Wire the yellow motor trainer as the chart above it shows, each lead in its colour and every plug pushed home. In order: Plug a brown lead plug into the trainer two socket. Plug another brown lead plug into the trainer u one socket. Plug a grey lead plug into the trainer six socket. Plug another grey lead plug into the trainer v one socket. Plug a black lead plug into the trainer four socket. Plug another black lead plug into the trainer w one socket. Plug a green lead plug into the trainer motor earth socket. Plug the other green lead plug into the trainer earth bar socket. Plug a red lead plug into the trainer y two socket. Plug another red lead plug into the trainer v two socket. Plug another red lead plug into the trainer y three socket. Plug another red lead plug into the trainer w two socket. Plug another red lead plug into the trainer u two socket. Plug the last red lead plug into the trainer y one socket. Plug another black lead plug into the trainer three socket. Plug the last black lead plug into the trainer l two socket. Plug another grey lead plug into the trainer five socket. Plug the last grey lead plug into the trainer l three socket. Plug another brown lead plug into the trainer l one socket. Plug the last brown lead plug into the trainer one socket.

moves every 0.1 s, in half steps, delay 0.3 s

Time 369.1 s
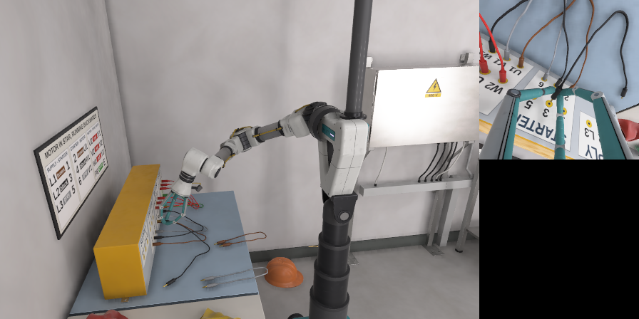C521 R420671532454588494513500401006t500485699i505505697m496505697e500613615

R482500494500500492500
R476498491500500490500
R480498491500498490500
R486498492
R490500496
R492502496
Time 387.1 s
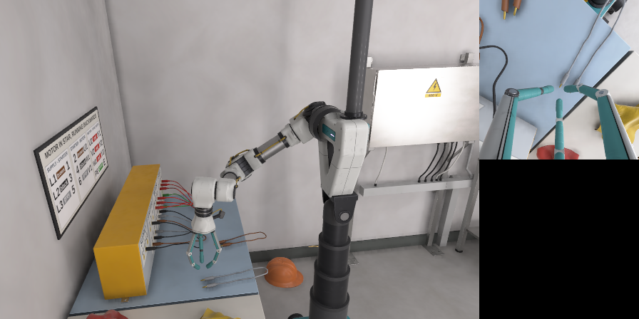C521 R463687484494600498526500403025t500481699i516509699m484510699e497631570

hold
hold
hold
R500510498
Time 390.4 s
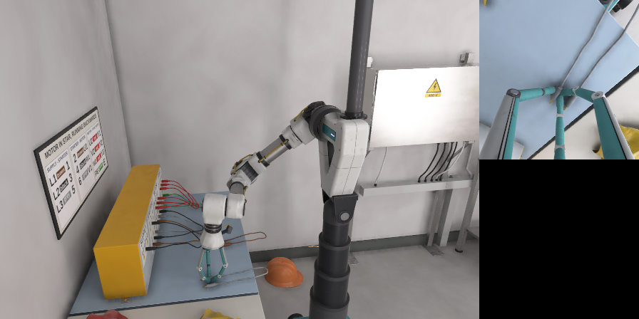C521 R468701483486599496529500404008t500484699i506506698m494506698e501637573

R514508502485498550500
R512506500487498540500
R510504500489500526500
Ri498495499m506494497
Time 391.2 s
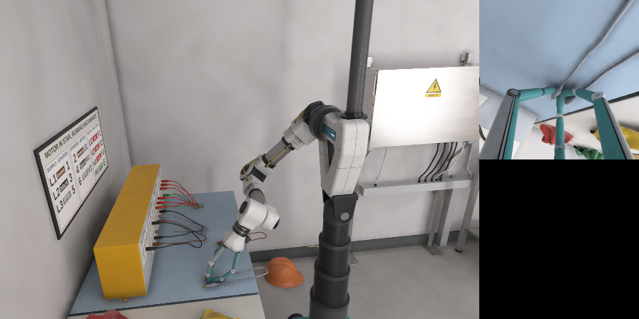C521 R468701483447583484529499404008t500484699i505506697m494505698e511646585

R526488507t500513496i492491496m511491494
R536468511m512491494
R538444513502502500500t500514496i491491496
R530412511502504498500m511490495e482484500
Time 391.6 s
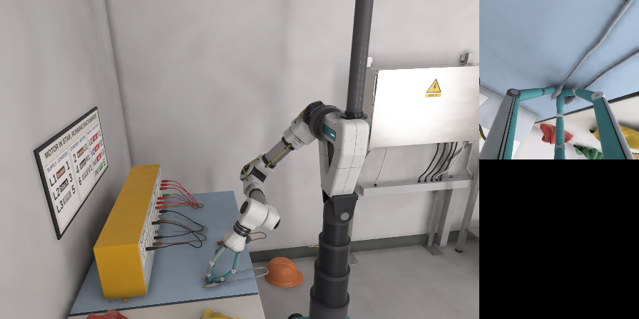C521 R469701483447583483529499404007t500484699i505505697m495505698e511646585

R518386510i491490495e470474489
R500372516502506496500i490490495e462464489
R483370526502506496500
R461386545502508496500
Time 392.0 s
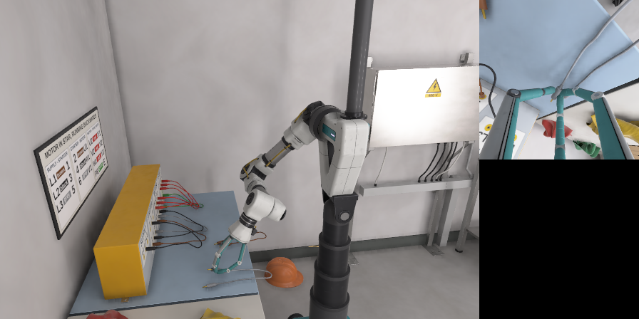C521 R474691486447583484528499404007t500485699i505505697m496505698e511646586

R440408564502506496500
R422440584502506496500
R412466594502506496500
R405484598502508498500
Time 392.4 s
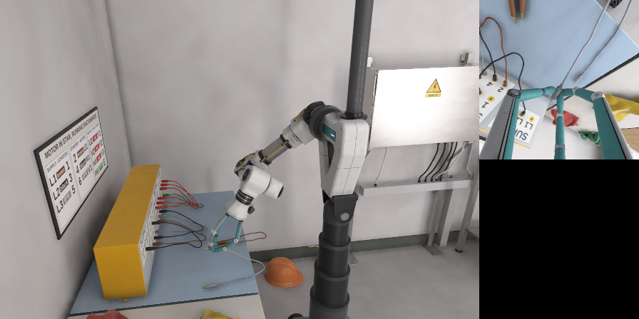C521 R471671491449585487524499403007t500484699i505505697m496505698e505640586

R403492600502508498500
R403496600500506498500
R403496600500506496500i491490495m509489495
R403496600500506496500
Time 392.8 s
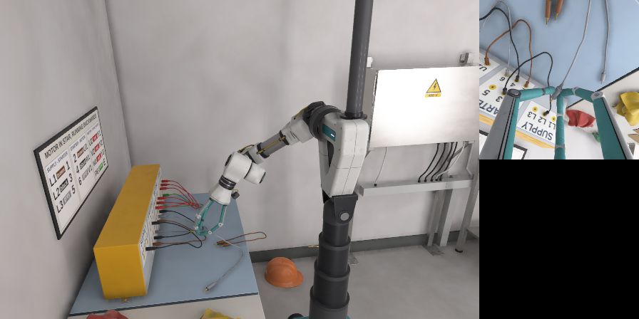C521 R456666507450586489521500402007t500484699i505505697m496505698e503633598

R403496600500506498500
R405498598500506498500
R408502594502506498500
R416510580502506498500
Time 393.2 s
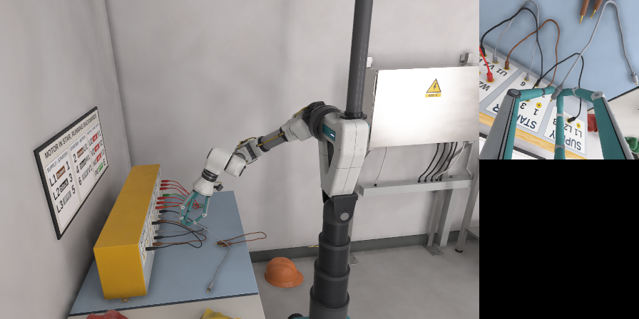C521 R440666524452587491518499402006t500484699i505505697m495505698e505628611

R428516564
R447522541
R465524523500502500500
R484518508
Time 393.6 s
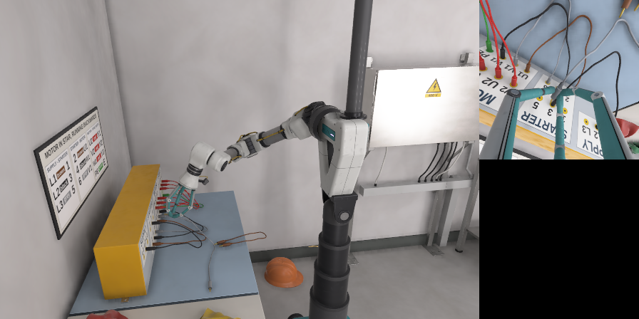C521 R425667539453588493514500401006t500484699i505505697m495505698e507623619

R494510500
hold
hold
hold
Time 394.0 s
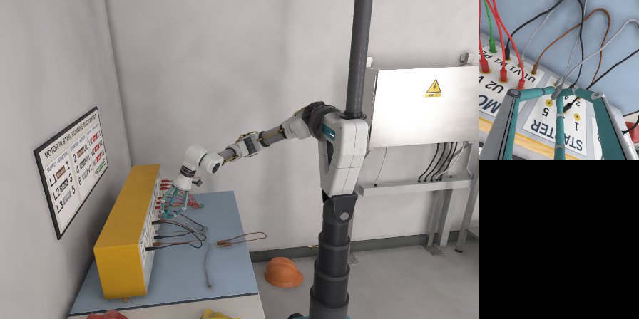C521 R419671543454588493513500401006t500484699i505505697m495505698e507622620

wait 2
R492498496500500498500
R484498494500500494500
R478498491500500492500
R478498491502500492500
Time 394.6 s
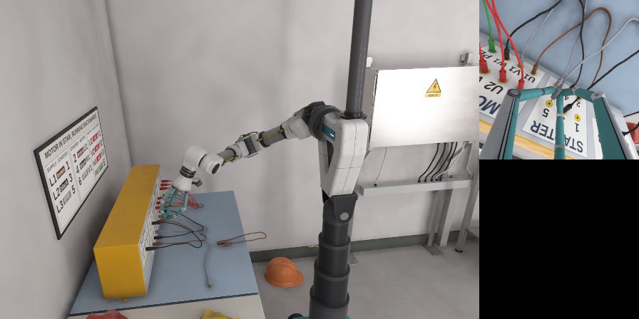C521 R419671543453588493513500401006t500484699i505505697m495505698e507622619

R484500494t500514495i492489496m508489495
R490502494
R492502496
R494502496500500502500
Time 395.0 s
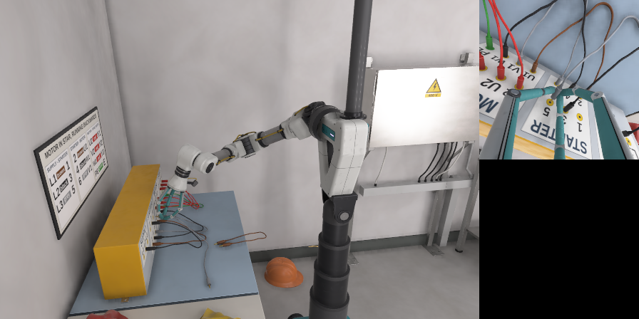C521 R416672542457590494513499401006t500484699i505505697m495505698e505622616

R496500496498500510500
R498498496497500520500
R502496498495500530500
R504494498495500534500
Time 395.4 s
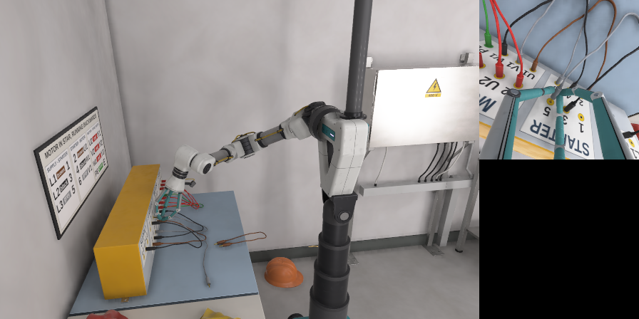C521 R414673542457590494513500401006t500484699i505504697m495504698e504621615

R502492498497500522500
R498492496500500506500e502494508
R496492496
hold
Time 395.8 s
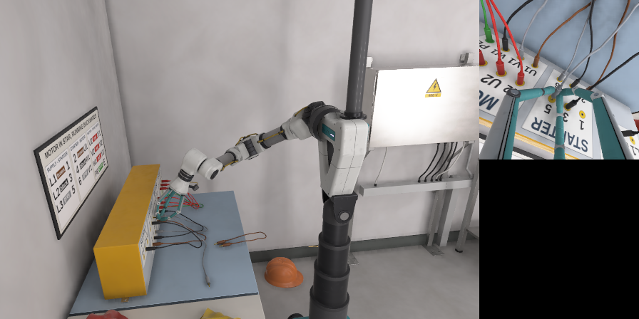C521 R413672542444583492513500401006t500484699i505504698m495504698e508624618

hold
hold
Rt500515495m507489496
hold
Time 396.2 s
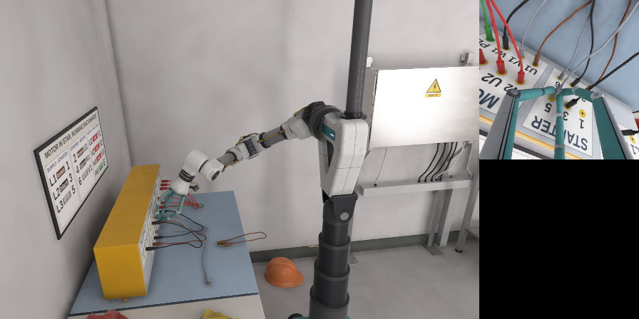C521 R413672542444583492513500401006t500484699i505504698m496504697e508624619

R498494496t500523491i483485490m516484491
R496492496t500530487i475480484m523480485
R494492496500500500500i474480484m524479485
R488492496
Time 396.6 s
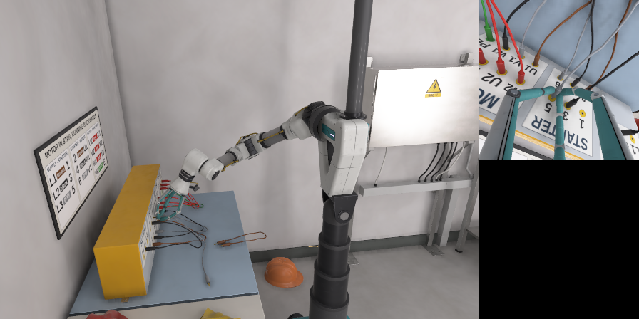C521 R413672542444583492513500401006t500484699i505504698m496504698e508624619

R484494496500502500500i475479484
R480494493
R482496494m528481483
R480494493500502502500
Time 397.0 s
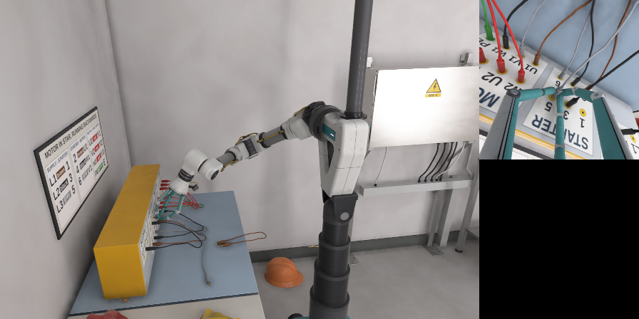C521 R412671541444583493513500401005t500485698i504505697m497504698e507624618

R478494493
R478494493500502502500t500528489i472479484m524481484
R480494493t500526490i469482483m524481484
hold
